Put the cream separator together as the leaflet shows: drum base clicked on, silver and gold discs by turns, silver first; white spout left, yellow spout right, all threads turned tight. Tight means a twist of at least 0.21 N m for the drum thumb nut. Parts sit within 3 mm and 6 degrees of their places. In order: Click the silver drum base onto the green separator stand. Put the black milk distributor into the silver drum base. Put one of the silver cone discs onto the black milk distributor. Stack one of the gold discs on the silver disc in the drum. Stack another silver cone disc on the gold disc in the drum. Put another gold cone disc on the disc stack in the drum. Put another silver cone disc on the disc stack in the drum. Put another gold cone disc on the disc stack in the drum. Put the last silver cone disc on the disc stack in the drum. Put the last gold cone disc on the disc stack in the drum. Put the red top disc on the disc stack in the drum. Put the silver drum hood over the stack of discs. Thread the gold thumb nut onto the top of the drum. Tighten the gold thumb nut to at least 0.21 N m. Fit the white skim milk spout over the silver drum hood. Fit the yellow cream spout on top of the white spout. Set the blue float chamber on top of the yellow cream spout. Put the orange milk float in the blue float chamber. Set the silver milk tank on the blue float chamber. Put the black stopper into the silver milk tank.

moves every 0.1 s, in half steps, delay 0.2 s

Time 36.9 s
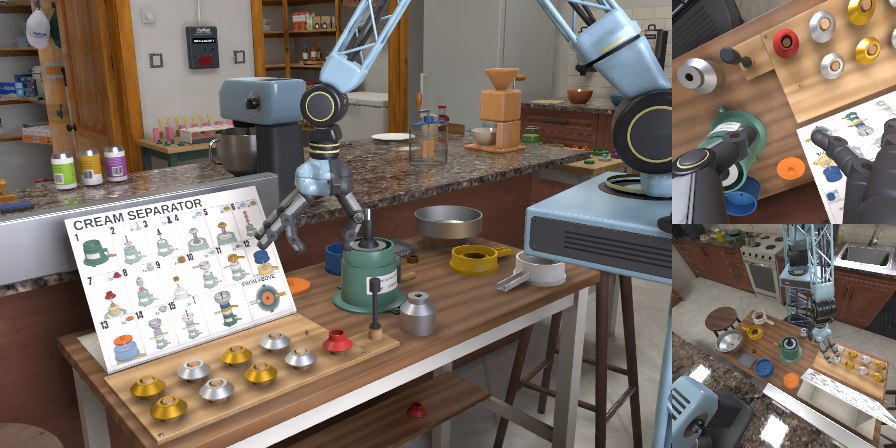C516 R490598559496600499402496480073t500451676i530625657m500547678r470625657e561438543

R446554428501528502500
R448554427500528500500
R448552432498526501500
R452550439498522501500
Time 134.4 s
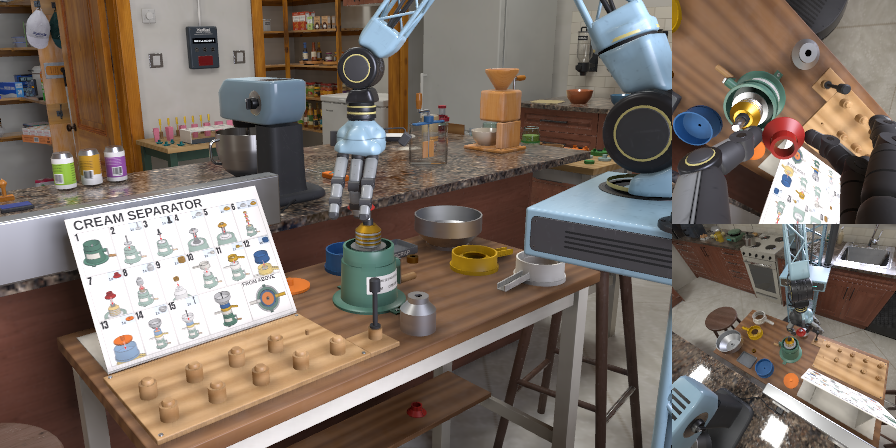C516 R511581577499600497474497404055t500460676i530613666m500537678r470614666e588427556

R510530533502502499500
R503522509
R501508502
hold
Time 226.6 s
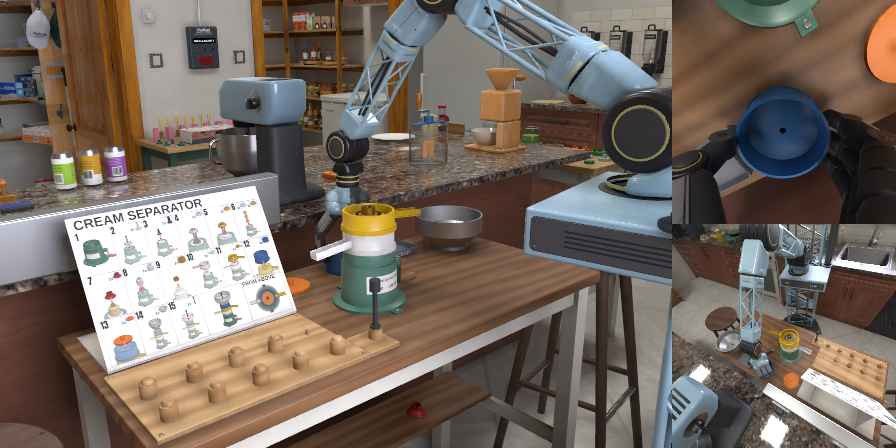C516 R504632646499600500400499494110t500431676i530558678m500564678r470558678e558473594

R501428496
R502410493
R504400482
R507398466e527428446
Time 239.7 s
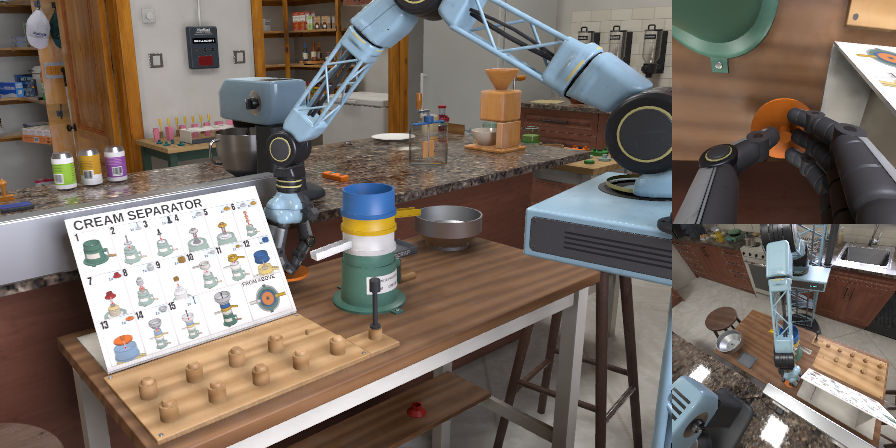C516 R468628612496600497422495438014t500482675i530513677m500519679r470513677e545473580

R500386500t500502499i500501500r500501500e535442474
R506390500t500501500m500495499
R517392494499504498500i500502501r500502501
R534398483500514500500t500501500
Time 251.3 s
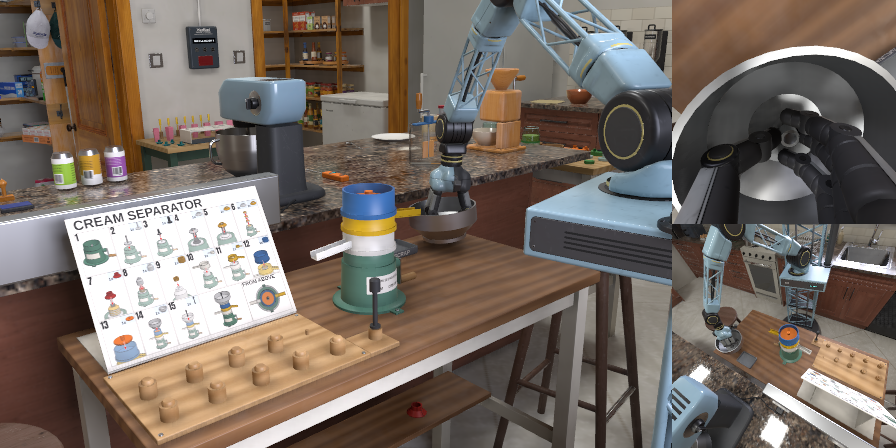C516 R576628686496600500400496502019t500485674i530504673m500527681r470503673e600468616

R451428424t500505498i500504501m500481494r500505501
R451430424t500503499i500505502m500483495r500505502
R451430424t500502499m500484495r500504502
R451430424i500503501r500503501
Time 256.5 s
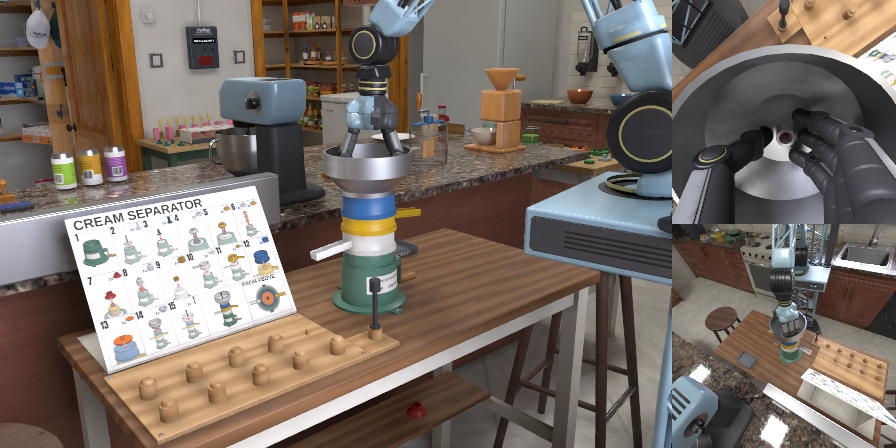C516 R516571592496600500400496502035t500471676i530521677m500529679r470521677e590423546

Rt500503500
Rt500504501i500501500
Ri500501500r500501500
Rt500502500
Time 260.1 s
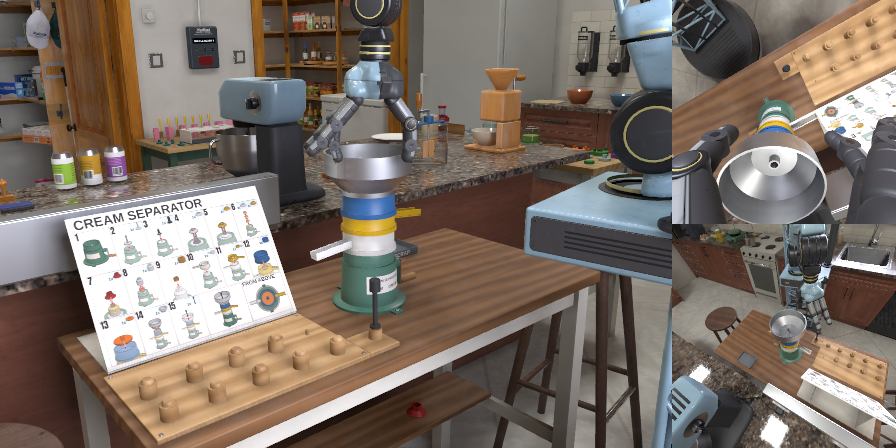C516 R516556561496600500401496487115t500427676i530621660m500565678r470621660e606416530

R499590445501492502500t500508499m500488500
R501592444499492503500t500509499m500488500
R501592444499492503500t500509500m500488500
R499590449500494500500t500509500m500488500
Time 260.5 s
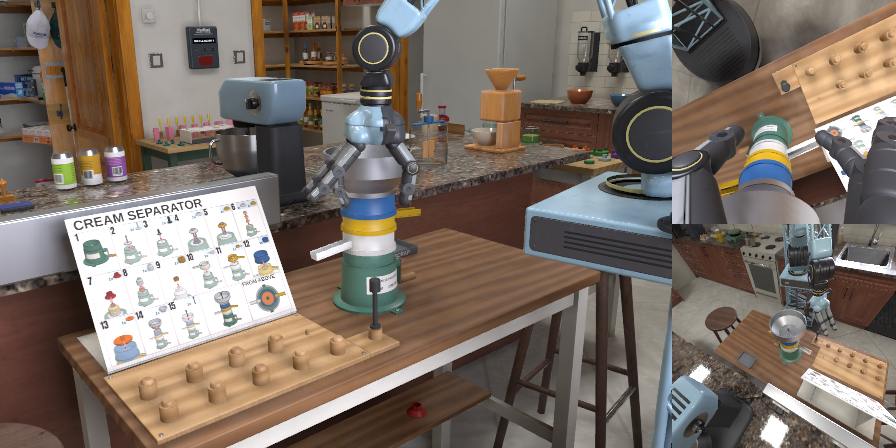C516 R515575549496600500402496481093t500435676i530621660m500552678r470621660e596419532

R498590458500494500500t500509500m500488500
R501580472t500509500m500489500e432532499
R502562489t500509500m500495500
R501536496t500510500m500496500
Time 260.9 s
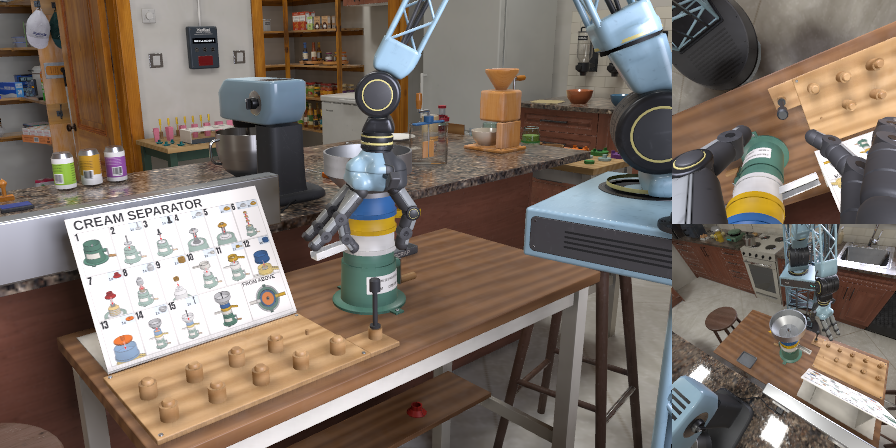C516 R515592540497600499403497477072t500444676i530621660m500539678r470621660e580425534

R500514500t500512500
Rt500512500m500498500
Rt500512500
Rt500506499i500503498m500489498r500502498
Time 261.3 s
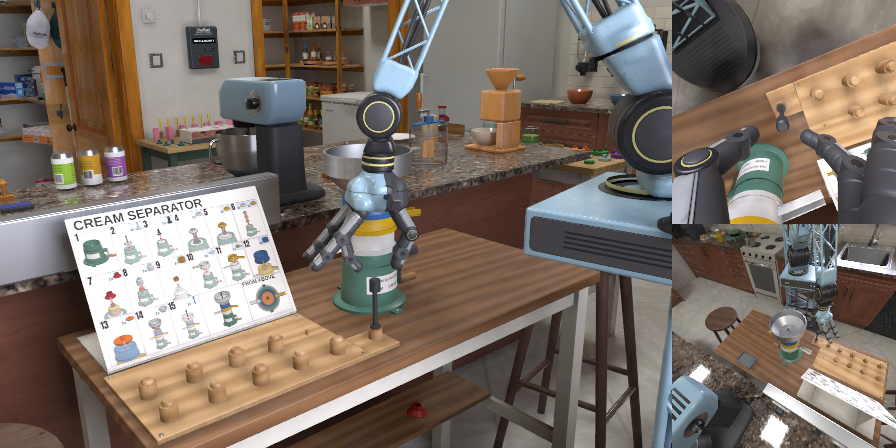C516 R515601538496600499403496477055t500455676i530621661m500533678r470621660e572430534

Rt500501500i500504496m500499500r500503497
Rt500502500m500501500
Rt500502500m500505501r500505496
hold
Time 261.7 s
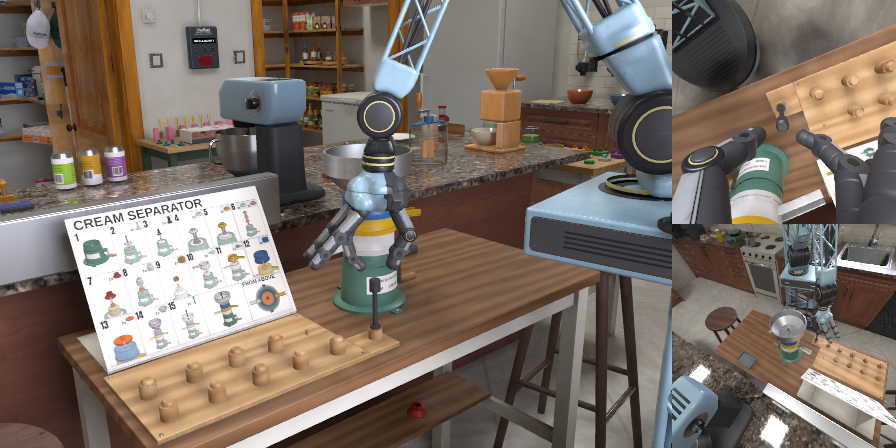C516 R515601538496600499403496477040t500464676i530623658m500527677r470620661e572429534

R500502500500496500500
R500506500500490500500
R501512502500484500500
R501516502500480500500
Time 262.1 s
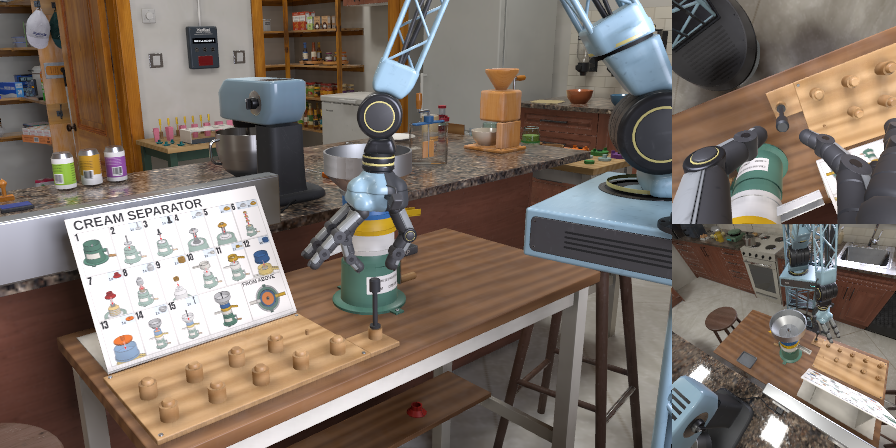C516 R515601538496600499403496476042t500465676i530625657m500531678r470624657e572430534

R501524502500480500500
R500536500501486502500
R500540500501492502500
R500536500
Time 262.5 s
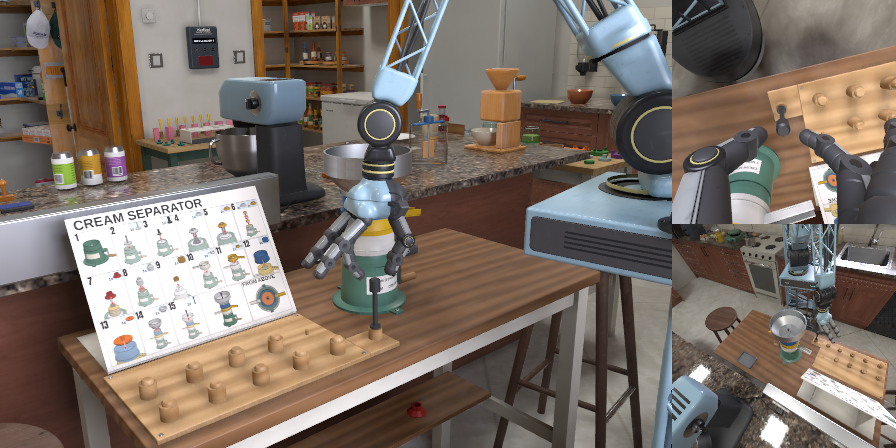C516 R515605538496600498407496463042t500465676i530625657m500531678r470625657e569432536

R500522500500500500500
R500510500
hold
hold
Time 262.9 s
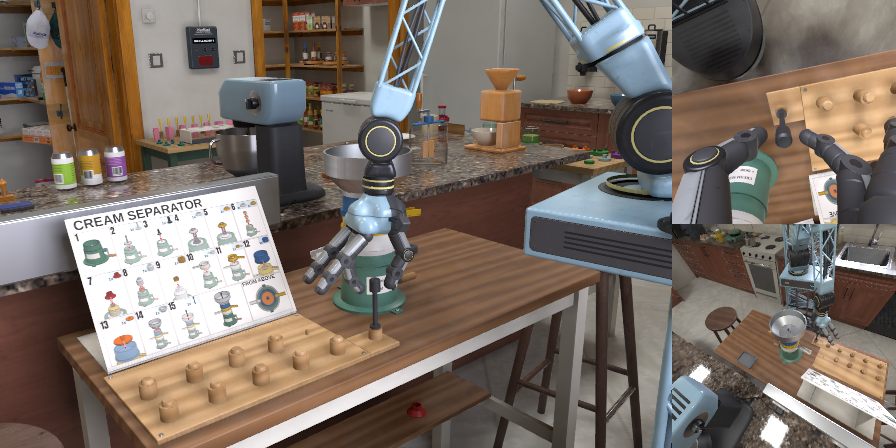C516 R515612538496600498408496460042t500465676i530625657m500531678r470625657e563436538

Rt500501500m500498500
Rt500505500m500495500
Rt500508500m500491500
Rt500511500m500489500
Rt500512500m500489500
Rt500510500m500495500
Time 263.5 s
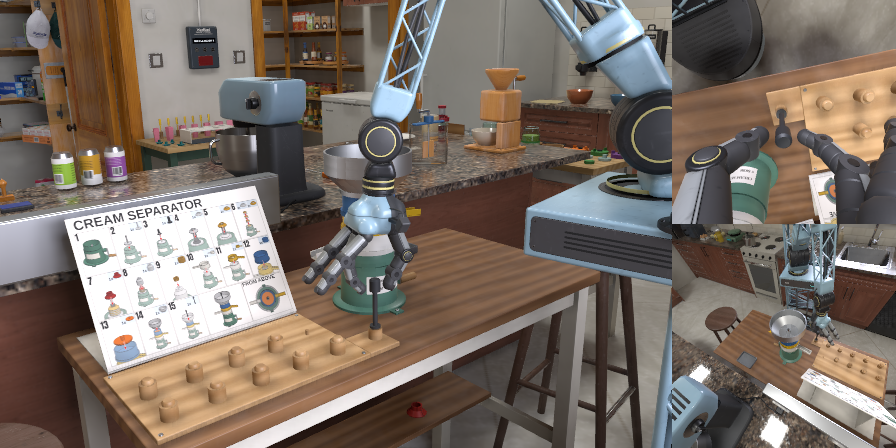C516 R515612538496600498408496460035t500469676i530625657m500527678r470625657e563436538

Rt500505500m500495500
Rt500501499i500499501m500494498r500499501
Rt500504498i500495504m500486495r500495504
Rt500509496i500493506m500481492r500493506
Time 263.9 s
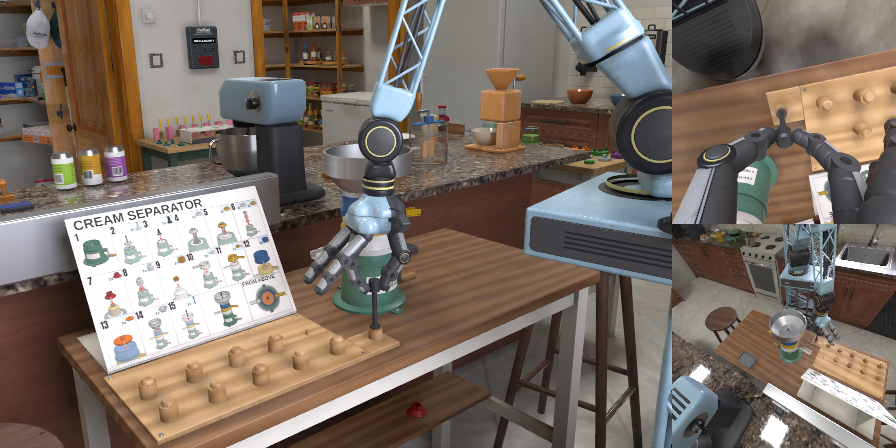C516 R515612538496600498408496460019t500478676i530625657m500520679r470625657e563436538

R502498499t500511495i500492506r500493506
R500482500t500513496i500492506m500482493r500492506
R500462500t500512496i500492506r500492506
R501446502i500492505r500492506
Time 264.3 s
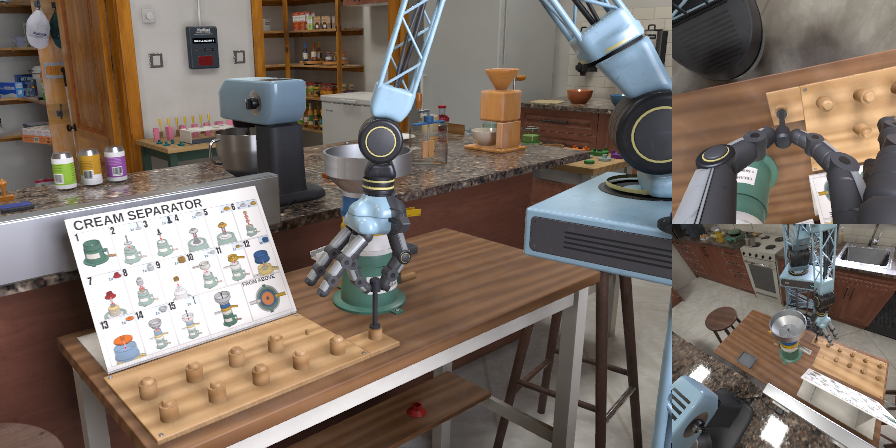C516 R515612538496600498408496460016t500478676i530619662m500517678r470619662e563436538

R501438504i500492505r500492505
R501424515i500492505r500492505
R500408523i500492504r500493504
R502398529i500492504r500492504
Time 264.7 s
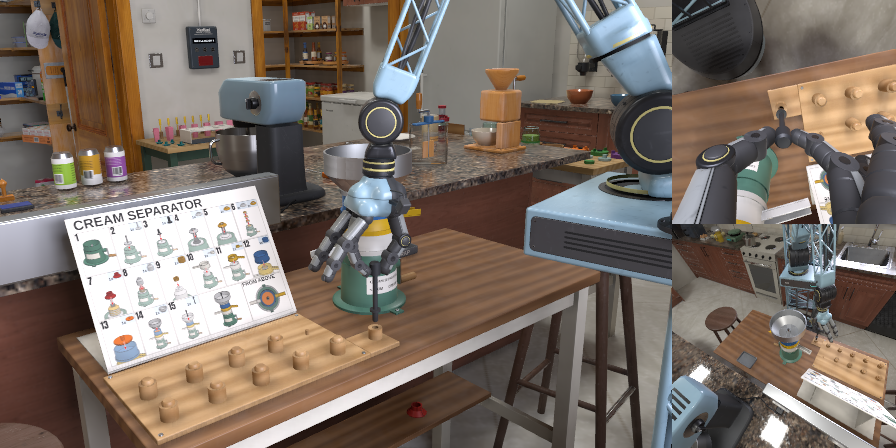C516 R515604538496600499408495460016t500478676i530610668m500517678r470611668e572430537

R502396529i500493504
R500396530r500494503
R498396530i500496503r500494503
R500396530
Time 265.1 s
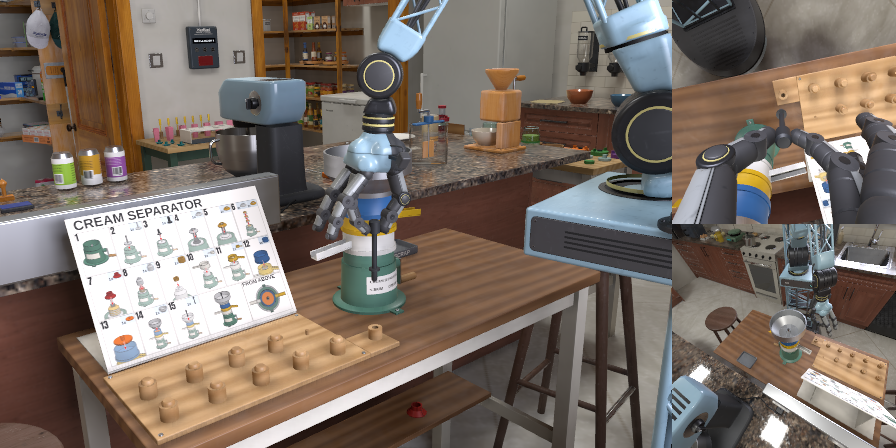C516 R515584543495600499408495460016t500478676i530601673m500517678r470601673e590422535

R500396530
R500396530
R501396532
R501396532
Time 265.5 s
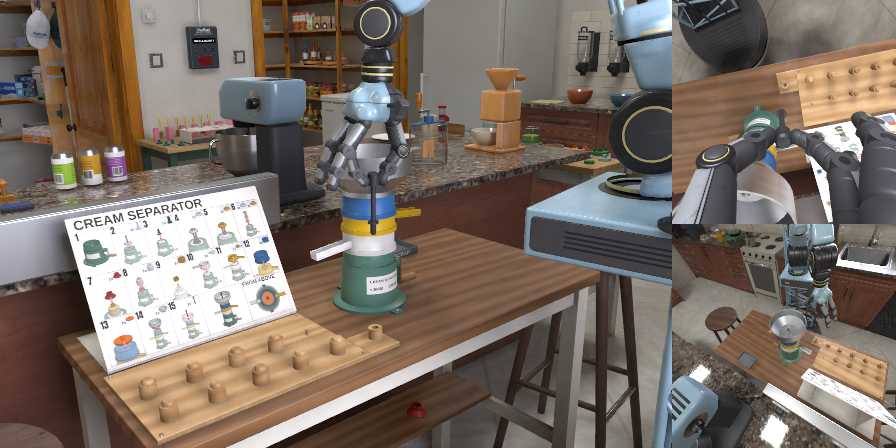C516 R515559550495600498408495460016t500478676i530596676m500517678r470595676e606416530

R499396532
R498398537
R499408545
R499438568
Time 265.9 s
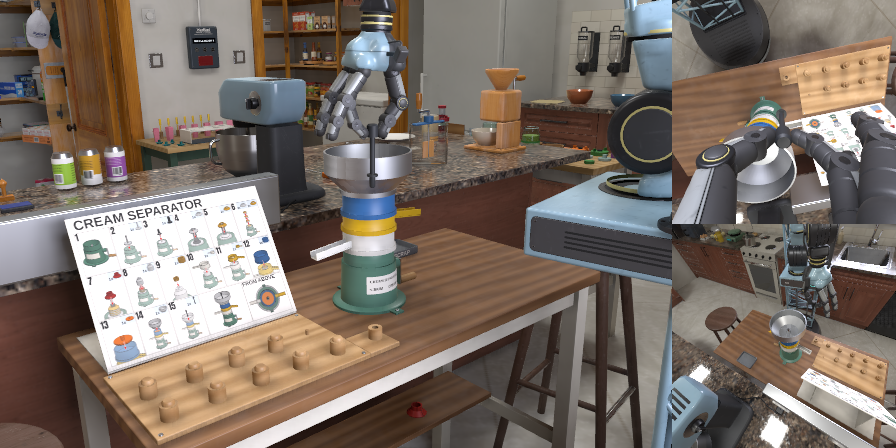C516 R515537557495600498408495460016t500478676i530596676m500517678r470595677e616414525

R499474592
R497516599
R500548594
R499560585
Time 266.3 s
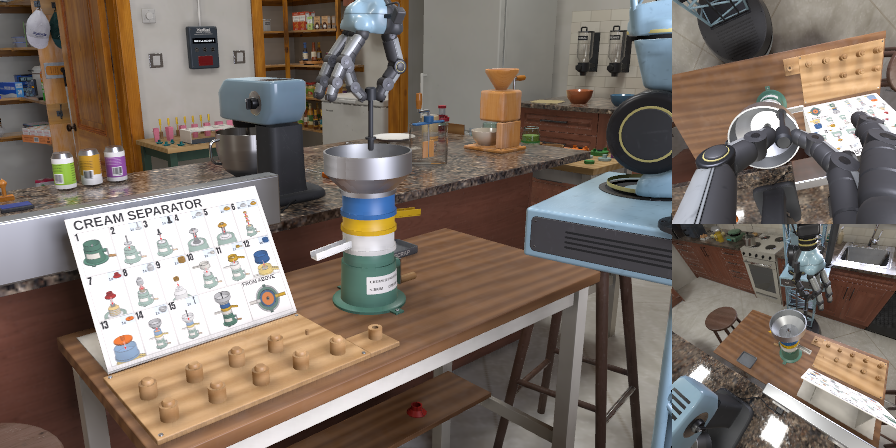C516 R515523567495600498408495460016t500478676i530596676m500517678r470595677e617414526

R501560578
R500552553
R501542525
R500524506
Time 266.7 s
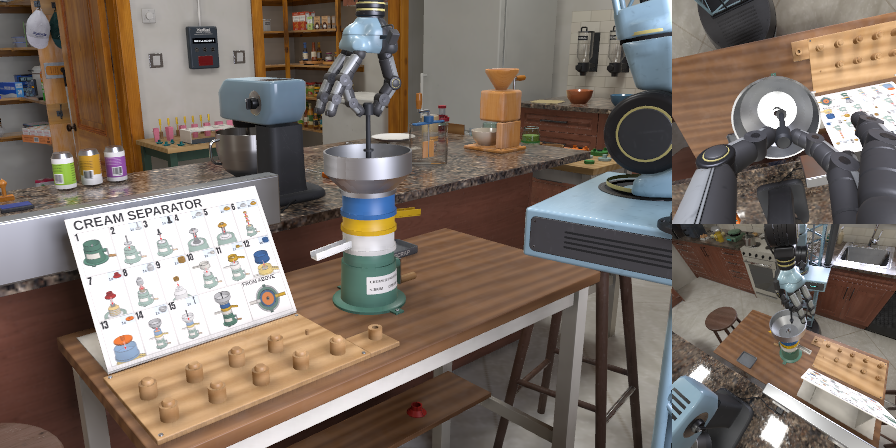C516 R515533586496600498408496460016t500478676i530596676m500517678r470595677e608417535

R501508502
hold
hold
R500500500
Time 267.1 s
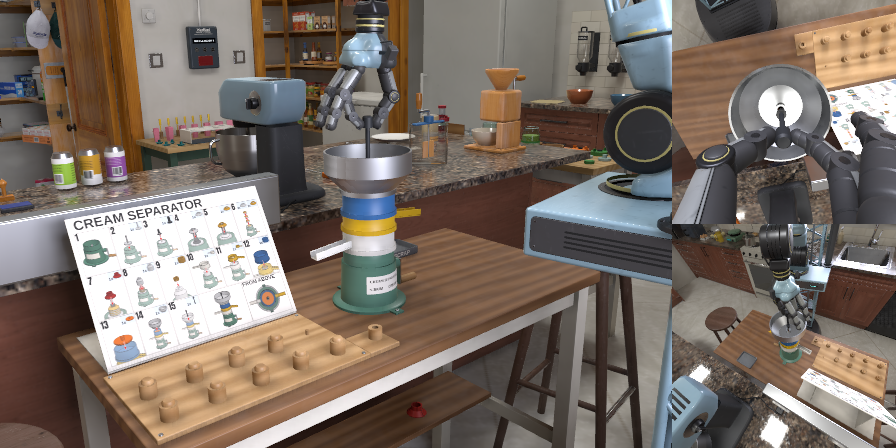C516 R515540592496600498408496460016t500478676i530596676m500517678r470595677e605418538

hold
hold
R500506500501500502500
R502514499
R503518501
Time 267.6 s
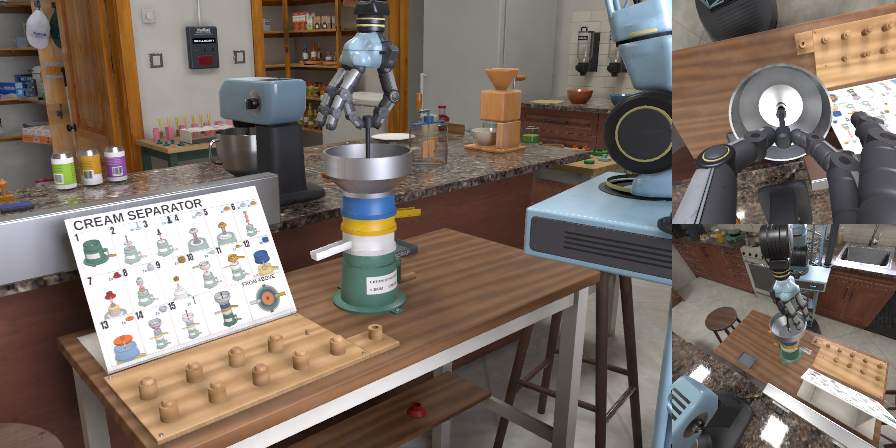C516 R515540592496600498408495460016t500478676i530596676m500517678r470595677e605418538

R501520502
R500520500
R500520500
R500520500
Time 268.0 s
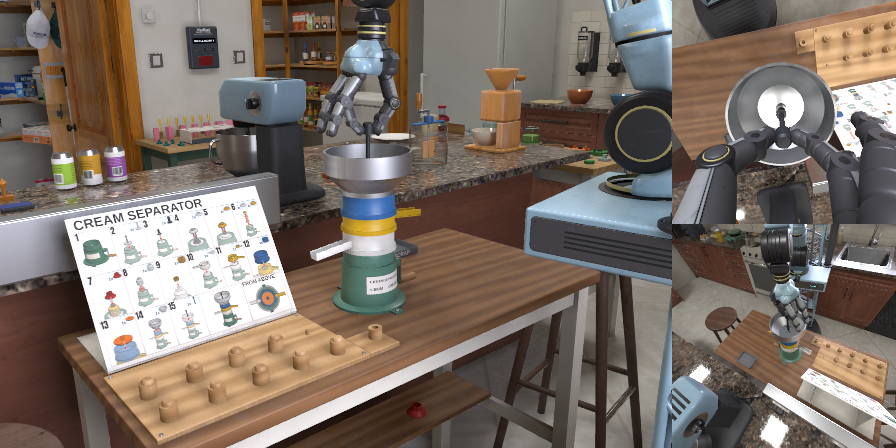C516 R515544592495600499408495460016t500478676i530596676m500517678r470595677e605418539

R500520500
R500514500
hold
hold
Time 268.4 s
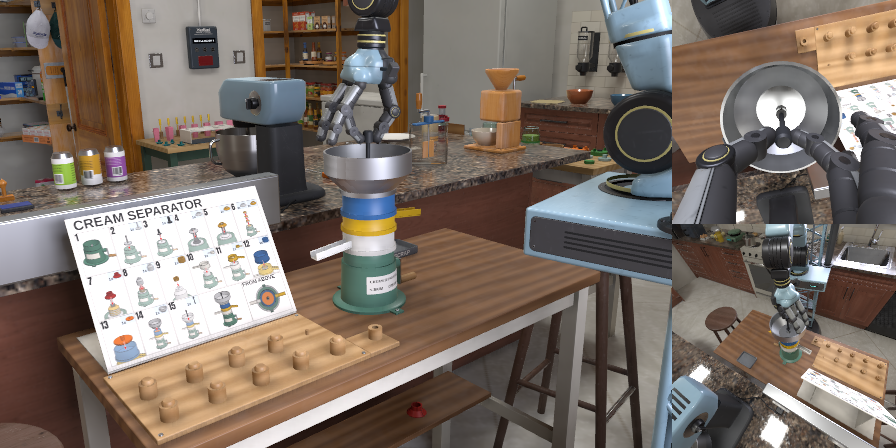C516 R515549592495600498408495460016t500478676i530596676m500517678r470595677e603419540

hold
Rt500506498i500499500m500491497
Rt500501500i500499500m500499500
Rt500499500i500501500m500501500
Rt500499500i500501500
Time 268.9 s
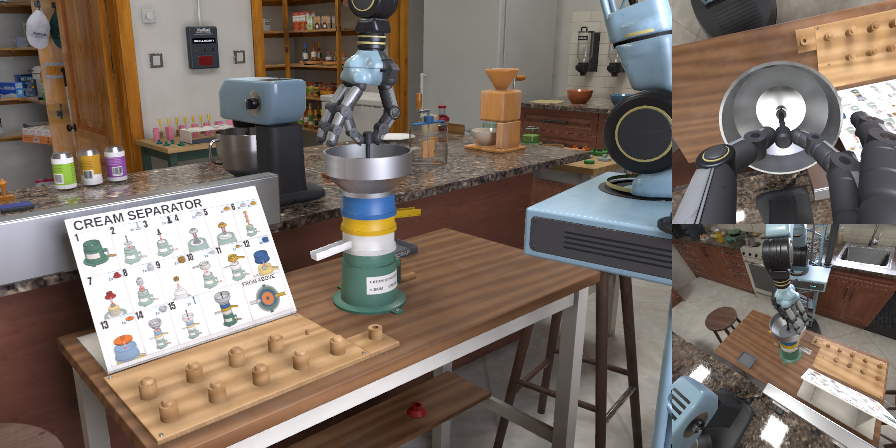C516 R515549592495600499408495460016t500478676i530595676m500518678r470595677e603419541

Rt500499499m500500499
Rt500499500m500500499
Rt500495500i500502499m500505500r500502499
Rt500490500i500515492m500511500r500516491
Rt500488500i500521487m500512500r500520488
